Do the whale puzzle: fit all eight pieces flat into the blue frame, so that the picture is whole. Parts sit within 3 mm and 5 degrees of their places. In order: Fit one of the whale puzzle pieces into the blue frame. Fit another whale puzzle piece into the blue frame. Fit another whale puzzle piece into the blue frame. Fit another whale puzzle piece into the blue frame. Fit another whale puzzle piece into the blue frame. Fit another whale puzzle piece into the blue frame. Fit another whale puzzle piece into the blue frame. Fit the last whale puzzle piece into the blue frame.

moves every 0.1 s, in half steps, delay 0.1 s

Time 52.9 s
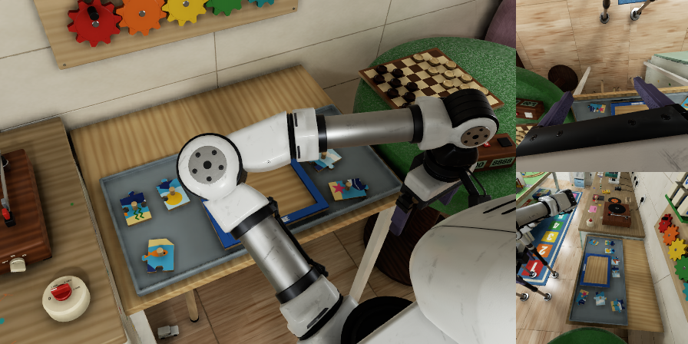C549 R573668373500600501416500445110e484627363

hold
B503497500
B512489500
B523480500
B532472501
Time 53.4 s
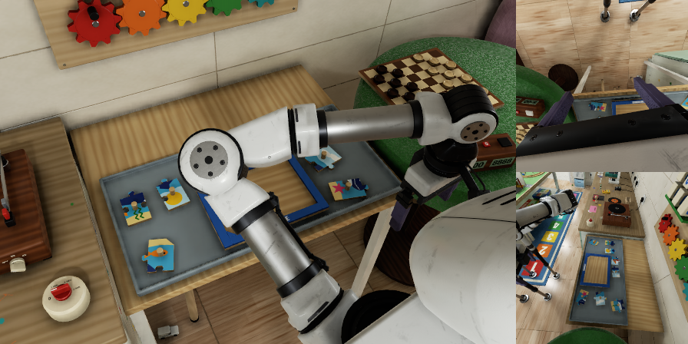C549 R575668381500600501416501445110e485627370

B535469501
B533471501
B526477500
B516486500
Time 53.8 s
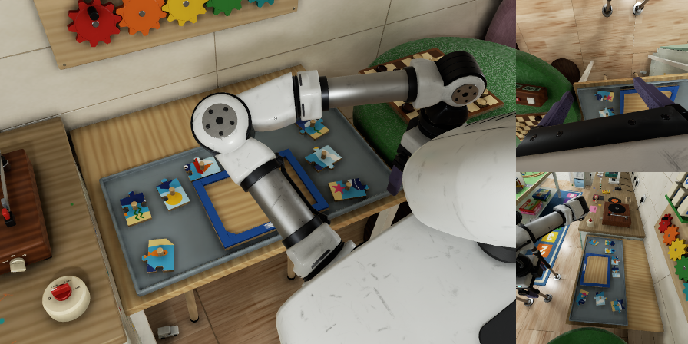C549 R577668399500600501416500445110e488627388

hold
hold
hold
hold
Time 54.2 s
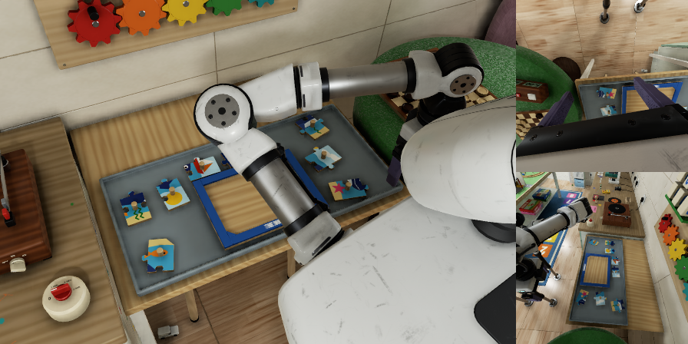C549 R577668399500600501416500445110e488627390

hold
hold
R482506497500486500460
R458512496500472500460
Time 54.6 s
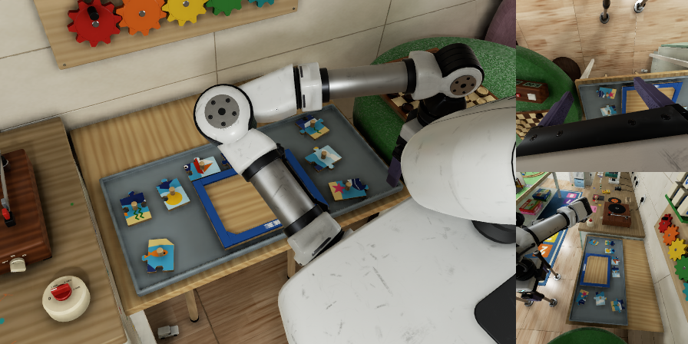C549 R576669399500600501419500442110e487627389

R432520491500460500460
R413526490500452500500
R401528487500448500500
R399528489498448499460
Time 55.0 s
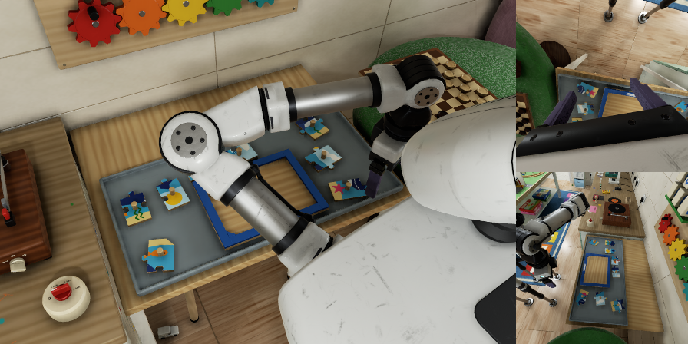C549 R555675397500600501448501415076e471632372

R399530489498448499460
R397530488499448502462
R397530488499450502500
R399530489500450500500
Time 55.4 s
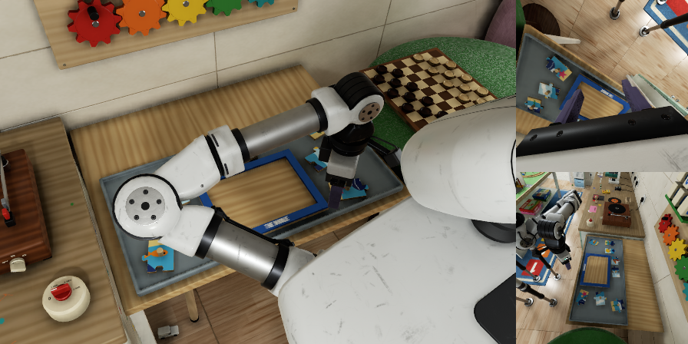C549 R535681395500600501480501402056e459640347

R399530489500448500500
R399528489499448502500e492506382
R399528489499450502500e506484381
R399530489500448500500e510498396
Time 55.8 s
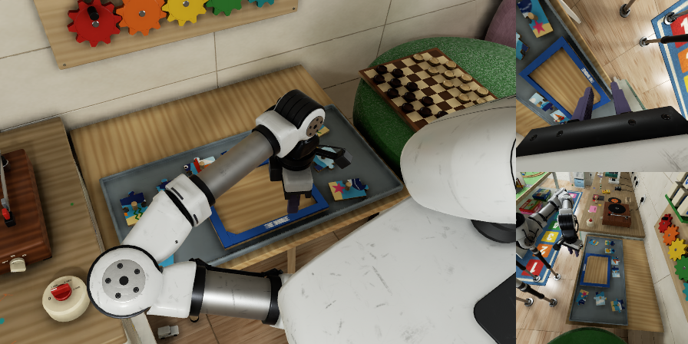C549 R512687392500600500519500402032e457643321

R399530489500448500500e510514413
R398530490499450502500
R398530490499448502500
R398530490500448500500
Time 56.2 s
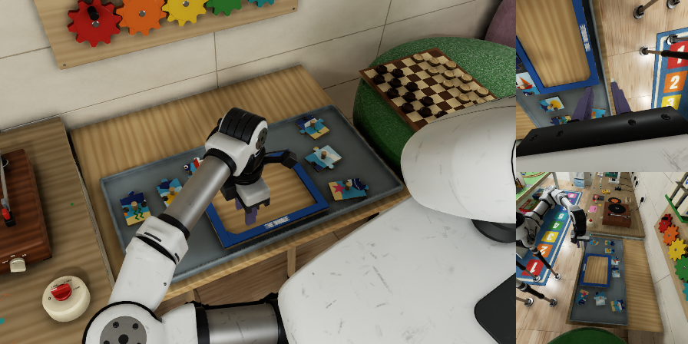C549 R490694389500600500555500417032e459646304

R398530490500450500500
R398532490499450502500
R401536489499448502500
R402540490499448502500
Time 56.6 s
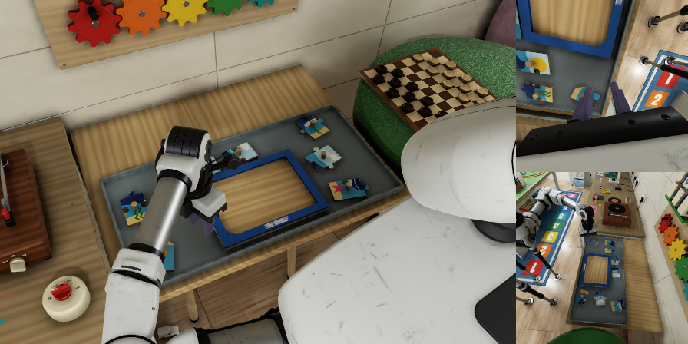C549 R467701386501600500583499444032e462650296

R414546493499448502500
R429548494499450502500
R451542497499456502500
R474534500502464501500
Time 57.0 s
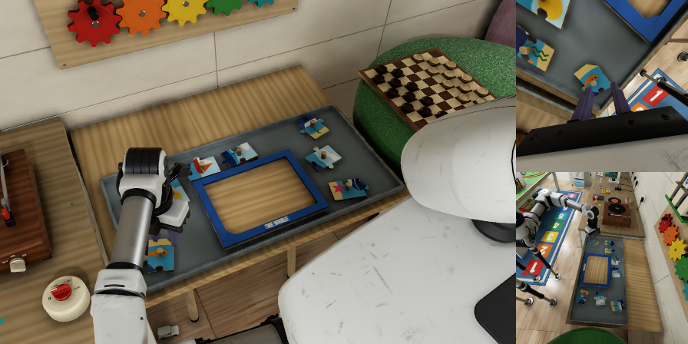C549 R451712385500600500598500482032e462653295

R489524500502478501500
R496516500
R499510502
R499506502
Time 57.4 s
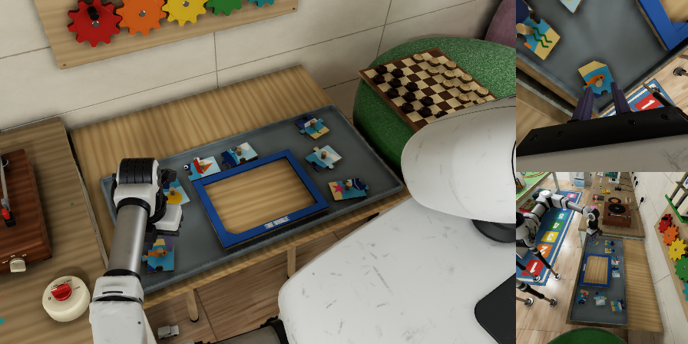C549 R450715385500600500599500489032e462655294

R500502500
hold
hold
hold
R497514503
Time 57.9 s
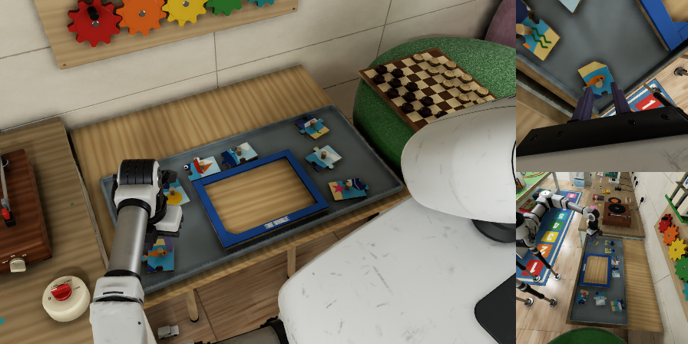C549 R450716385500600501599500488032e462655294

R492528503
R492532503
R497526501
R500518500
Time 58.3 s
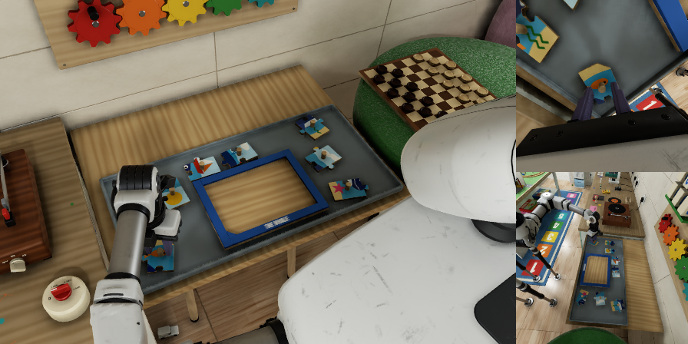C549 R448722385500600500599500488032e461658295

R500510500
R500504500
R500502500
R500500500500500500468
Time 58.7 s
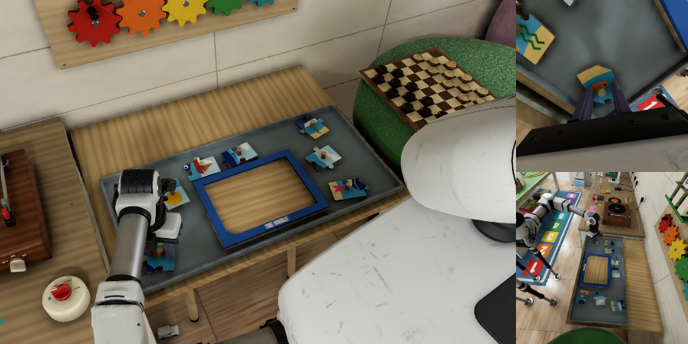C549 R448723385500600500599500488032e461659295

hold
hold
hold
hold
hold
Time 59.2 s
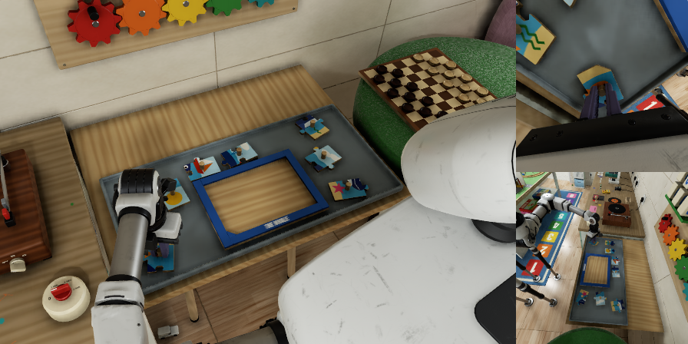C549 R448723385500600500599500488012e461659295

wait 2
R500482500
R500466500500506500500
R504456502500528500500e500486504
R508456506500552500500
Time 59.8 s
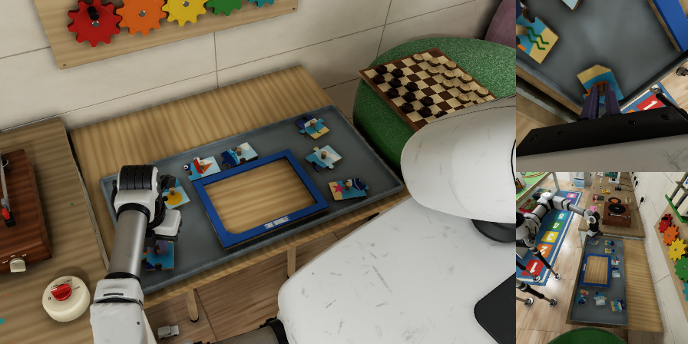C549 R449717385500600501598500479012e461656295

R520462510500570500500
R530470517500582500500
R539482520500586500500
R542492524500586500500
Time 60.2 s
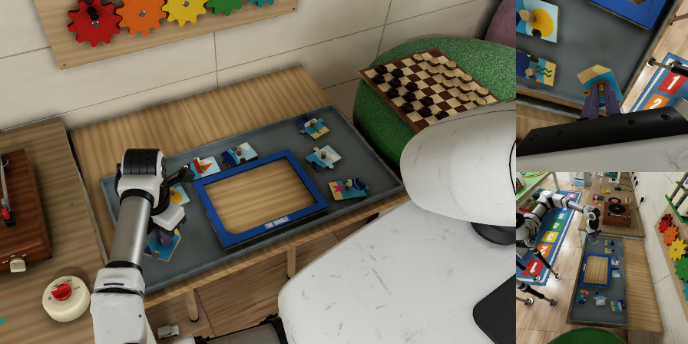C549 R455710389500600500570500428012e460654298

R542496524501584498500
R542498524501584498500
R544500525500586500500
R544500525502586501500
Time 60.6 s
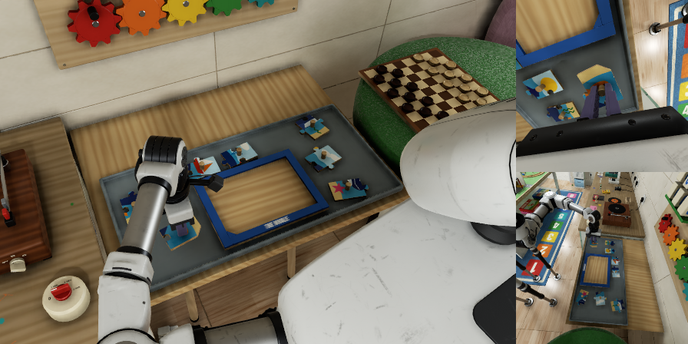C549 R463710393500600500520500402012e458656304

R542500524503586499500
R542500524501584498500
R544500525500584500500
R544500525500586500500
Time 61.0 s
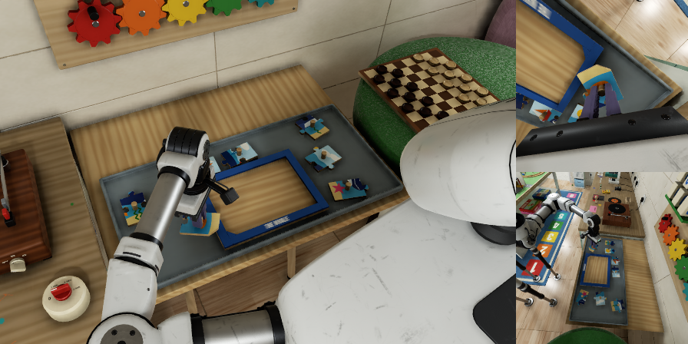C549 R473710399500600500457500410012e456657311

R542500524500586500500
R543502522501584498500
R543506522503578499500
R540510523502568501500
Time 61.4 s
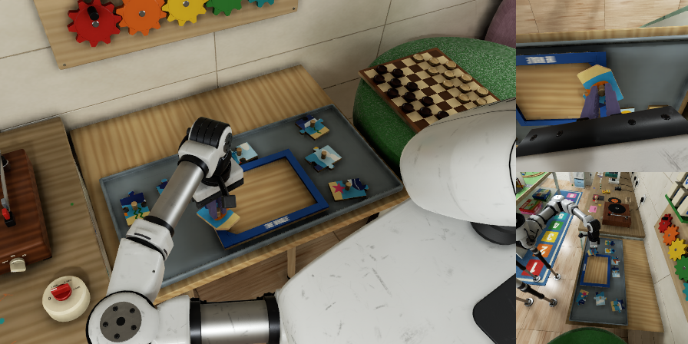C549 R482710404500600500411500454012e455659319

R530518517500542500500
R520524510500516500500
R511522505
R504516502
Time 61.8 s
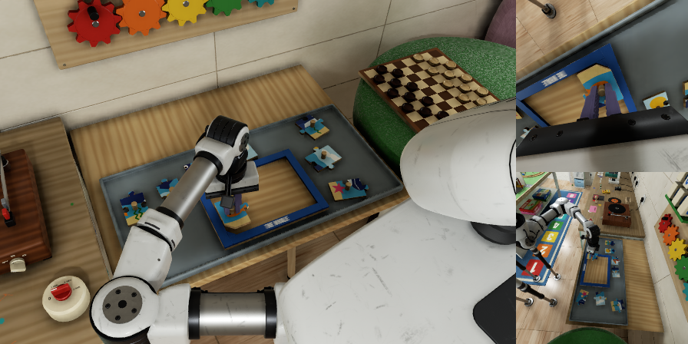C549 R488715407500600500402500479012e455661323

R499510502
R500506500
hold
hold
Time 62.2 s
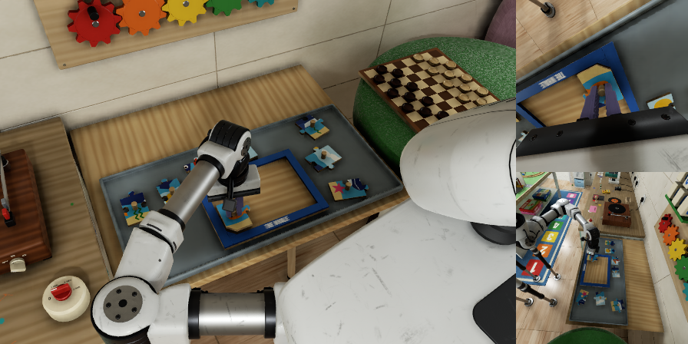C549 R488716408500600500402500479012e455662323

hold
R499502502
R499504502
R499508502
R499510502
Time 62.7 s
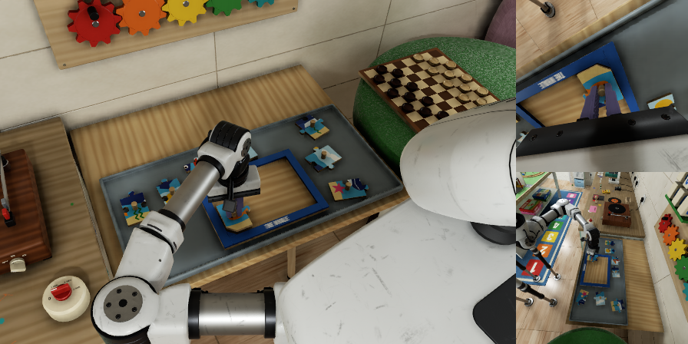C549 R488717408500600500402500479012e454662323

R500510500
R500510500
R500510500500498500500
R502510501
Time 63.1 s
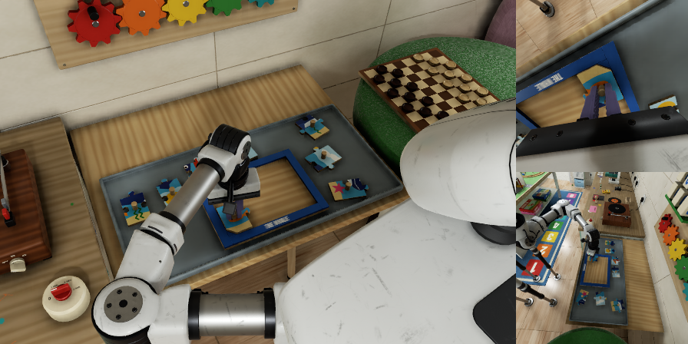C549 R488720408500600500402500478012e454663323

R502510501
R500510500
R500508500
R500500500
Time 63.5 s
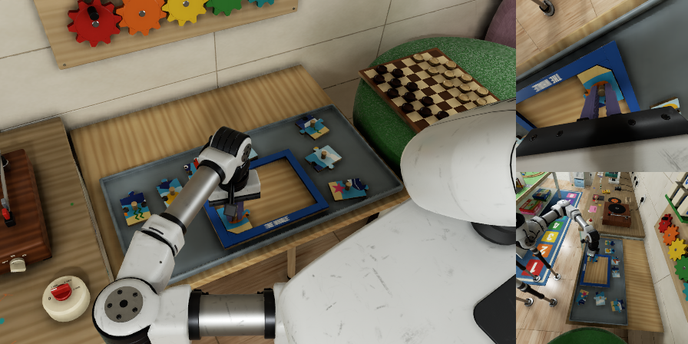C549 R488721408500600500403500478012e454664324

hold
hold
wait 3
R498500499500500500520
hold
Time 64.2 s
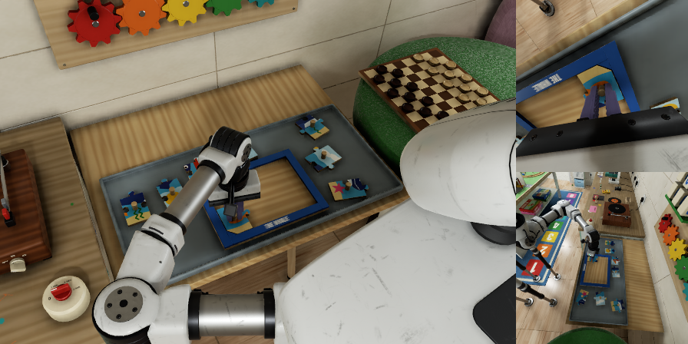C549 R488721408500600500403500478012e454664324

hold
hold
hold
hold
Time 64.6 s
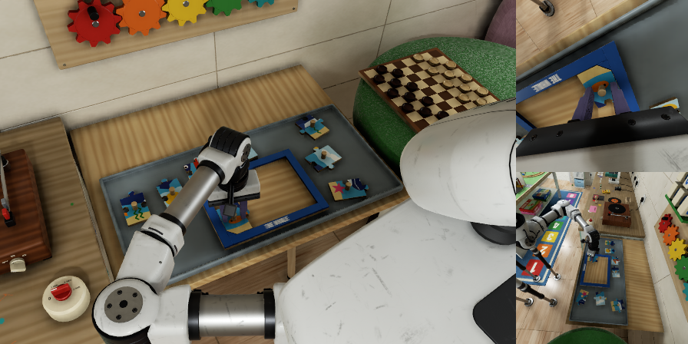C549 R488721408500600500403500478032e454664323

hold
R502484501
R505464504
R528464522
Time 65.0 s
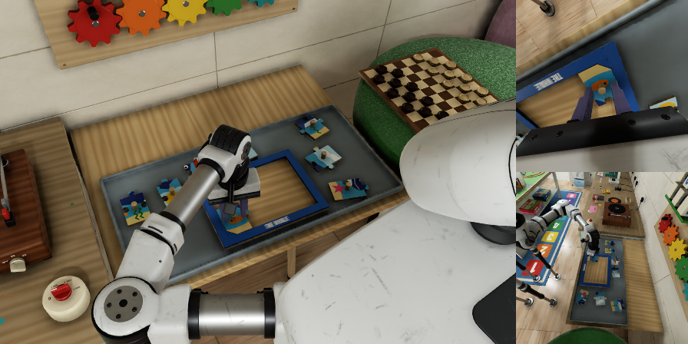C549 R488717408500600500403500478032e454662324

R556474549
R573488565
R581496570
R582500573
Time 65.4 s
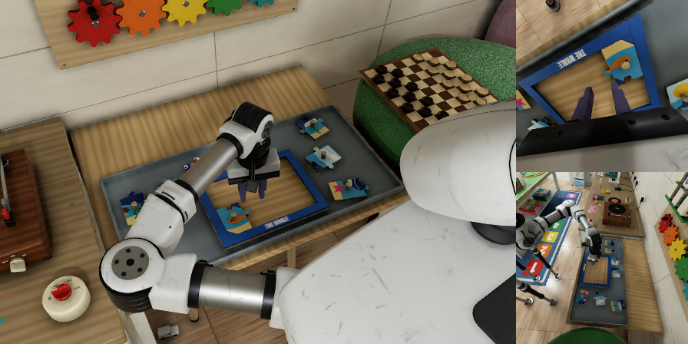C549 R503713421500600500403500478032e456659344

R581502572
R581502572500500500500
R582502573
R583502571
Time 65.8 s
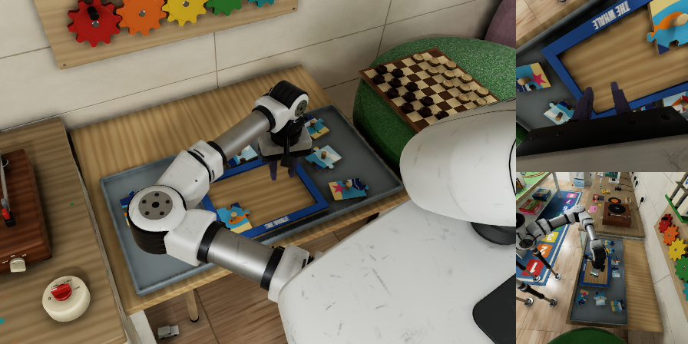C549 R521714437500600500403500478032e463658368

R581502570
R578502569e557508586
R573504565
R557506550
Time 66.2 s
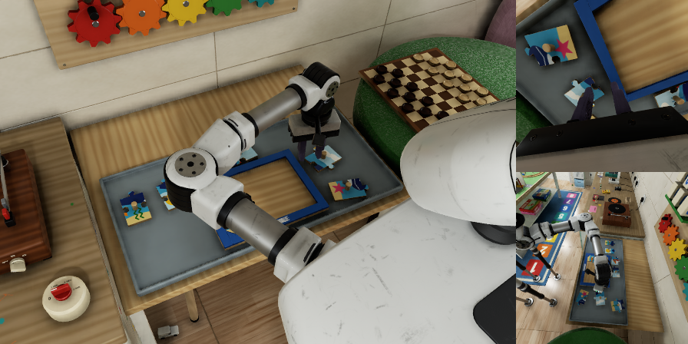C549 R539714452500600500403500478032e476658387

R538508533
R522508520
R512508513
R506506507
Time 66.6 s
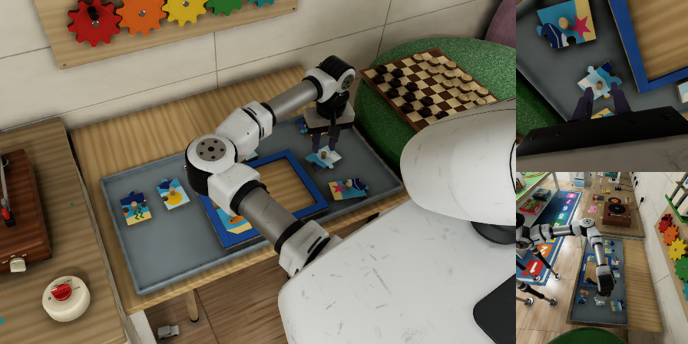C549 R545716458500600500402500478032e481659393

R501506503
hold
hold
hold
R502514501
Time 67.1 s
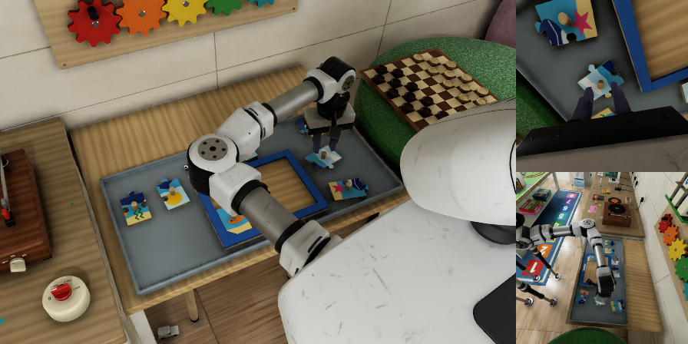C549 R545717458500600500402500478032e481660393

R504526502
R504528502
R502524501
R500516500
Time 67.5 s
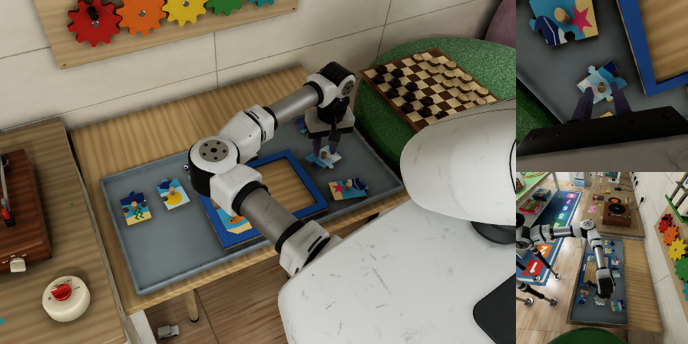C549 R545721458500600500402500478032e481662394

R500508500
R500504500
hold
hold
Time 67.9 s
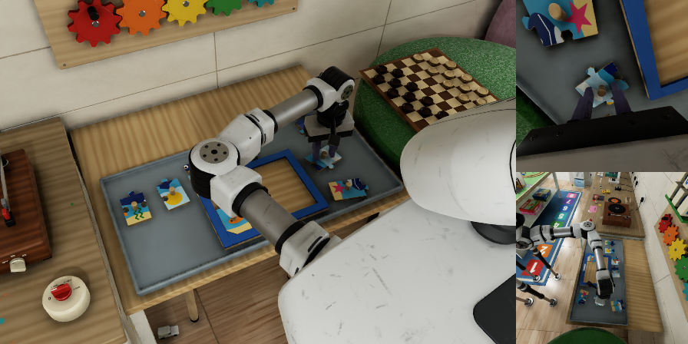C549 R545723459500600500402500478032e481663394

R500500500500500500468
hold
hold
hold
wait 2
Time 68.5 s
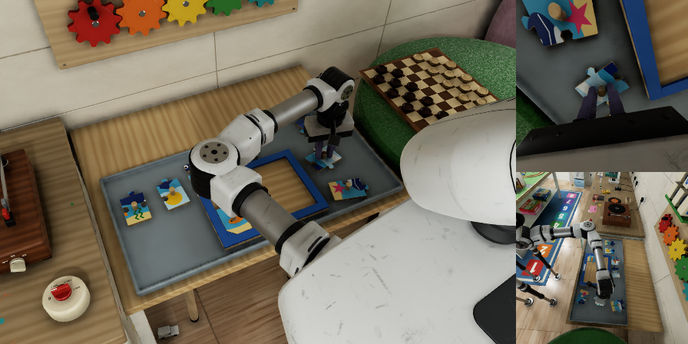C549 R545723459500600500402500478013e481663394

hold
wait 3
R500482500
R496460498499496502500
R480444492499480502500
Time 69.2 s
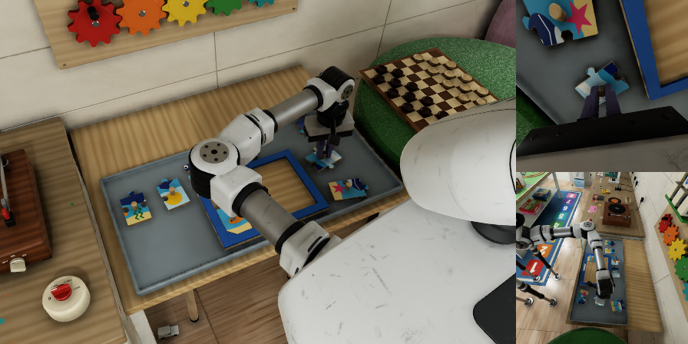C549 R545721458500600500403500477012e481660394

R460442481500460500500
R435458469500444500500
R417482459498436499500
R409496458498434499500
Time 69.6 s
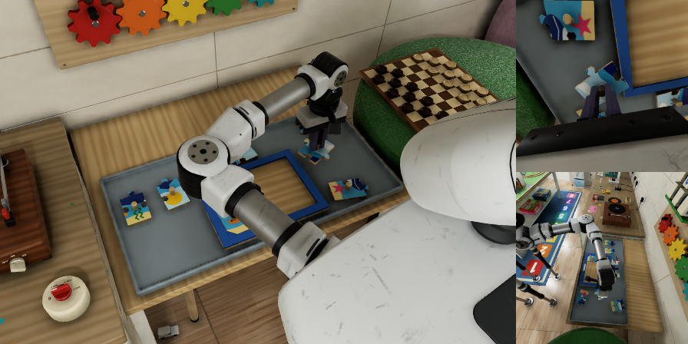C549 R532710452500600500419500441012e473655383

R407500457500434500500
R408500456499432502500
R408500456497432501500e460502423
R408500456498434499500
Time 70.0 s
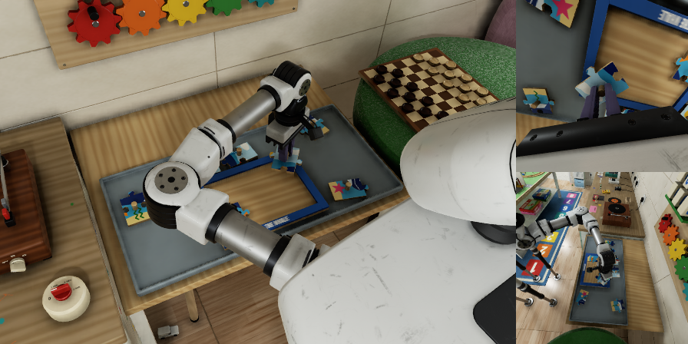C549 R514710444500600500453500412012e463655366

R410502456500434500500
R421508461499442502500
R437518470499452502500
R462526482500472500500
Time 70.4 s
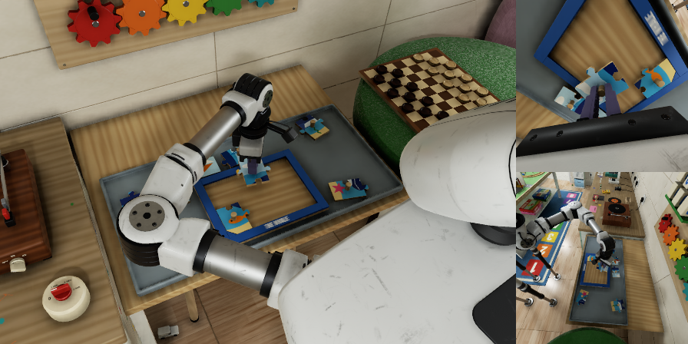C549 R496712434500600500497500400012e457655351

R483526493
R494522498
R498514499
R500508500500500500500
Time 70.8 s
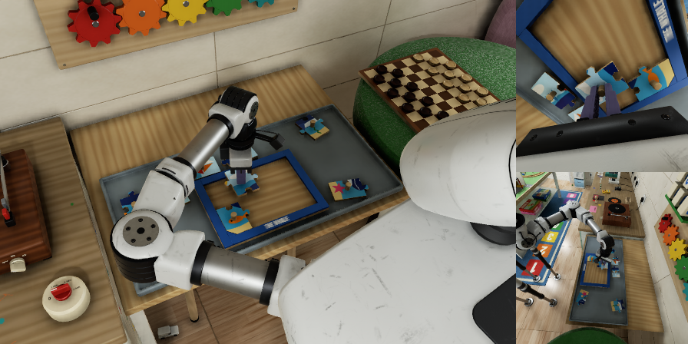C549 R492717433500600500505500400012e457657349

R500506500
hold
hold
hold
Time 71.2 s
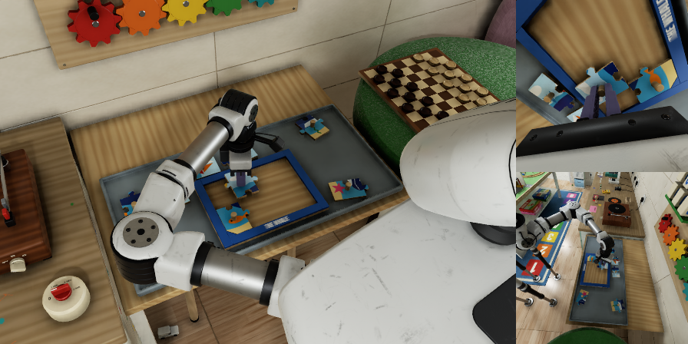C549 R492718433500600500505500400012e457658349

R500502500
R503504499
R503506499
R501508498
R500510500
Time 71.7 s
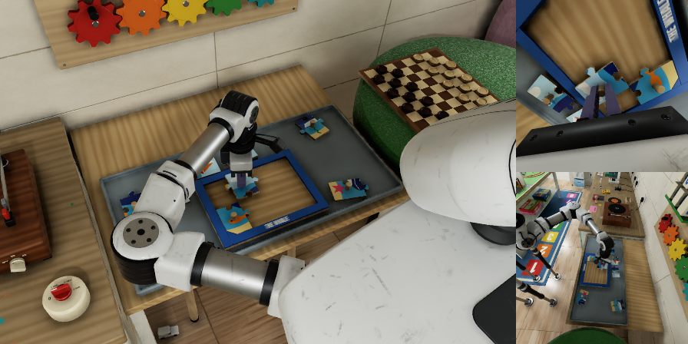C549 R492720432500600500505500400012e457658349

R500510500
R500510500
R500510500
R500508500
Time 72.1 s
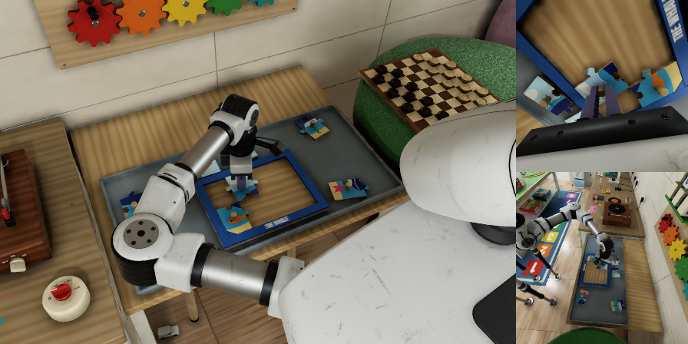C549 R492721433500600500505500400012e457659349

R500500500
hold
hold
hold
hold
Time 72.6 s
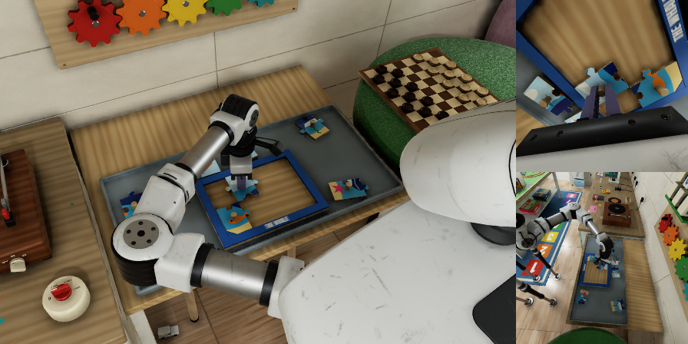C549 R492721433500600500505500400012e457659349

hold
R500500500500500500520
hold
hold
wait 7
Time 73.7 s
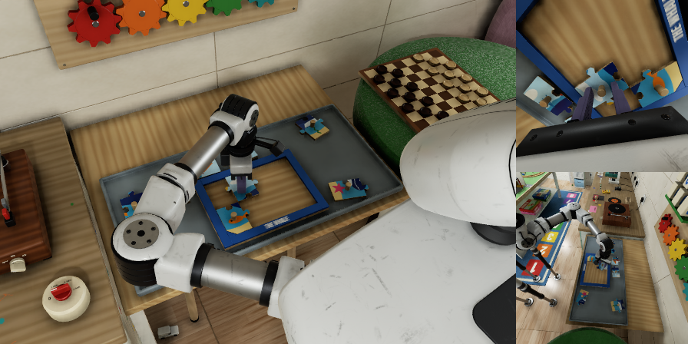C549 R492721433500600500505500400032e457659349

R500498500
R500484500500506500500
R496468500500516500500
R469464496500524500500
R438468494500528500500
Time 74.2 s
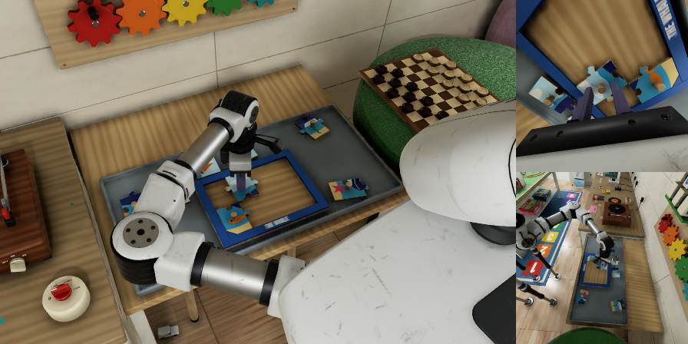C549 R491716432500600500497500400032e456657347

R415482491500530500500
R405496489500530500500
R401502489500530500500
R401504489500532500500
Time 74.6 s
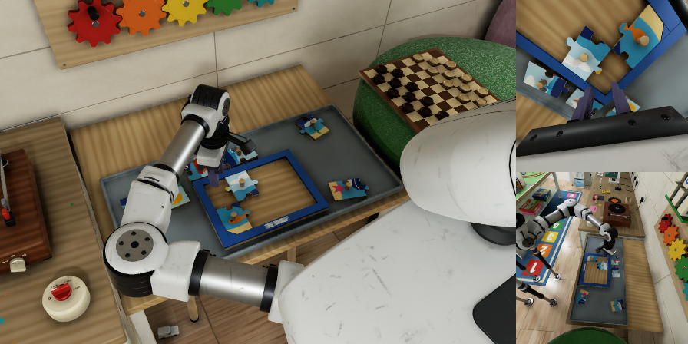C549 R469713430500600500472500404032e455657340

R412506492500532500500
R427508494500530500500
R447508493502526501500
R466508494502520501500
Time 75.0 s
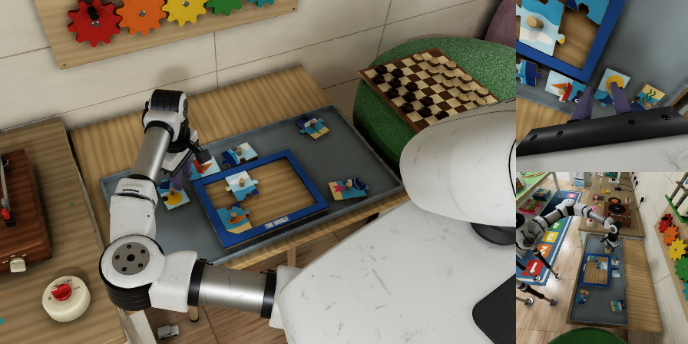C549 R454714428501600500453500412032e455658337

R479508498
R489510500499504502500
R496508500
R497504501
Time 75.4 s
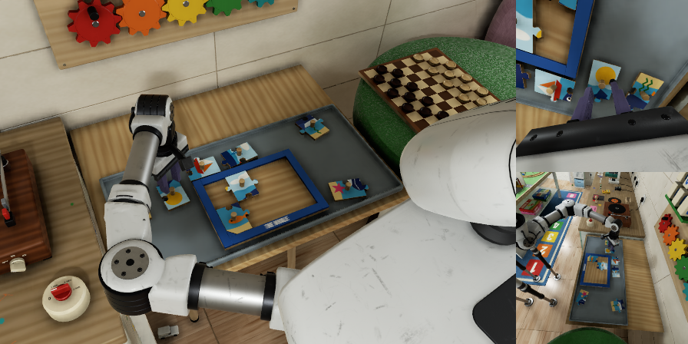C549 R450716428500600500447500415032e455659337

hold
hold
R502514501
R502526501
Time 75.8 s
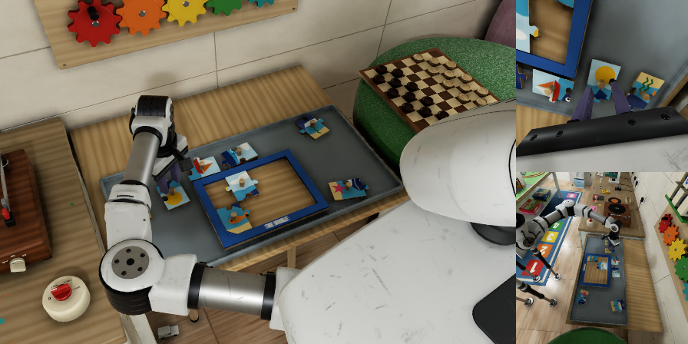C549 R450718428500600500447500415032e455660337

R502526501
R502520501
R499514502
R499508502
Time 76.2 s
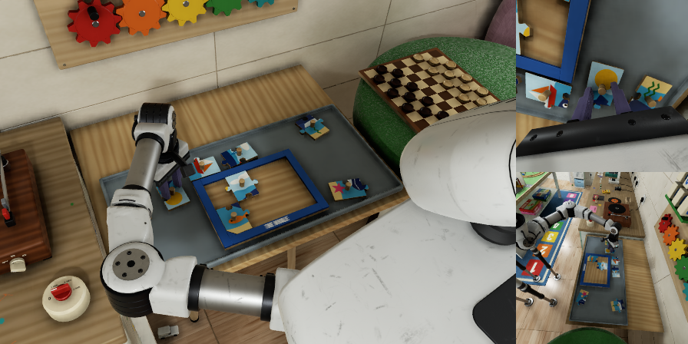C549 R450722428500600500447500415032e455662337

R500504500
hold
hold
R500500500500500500468
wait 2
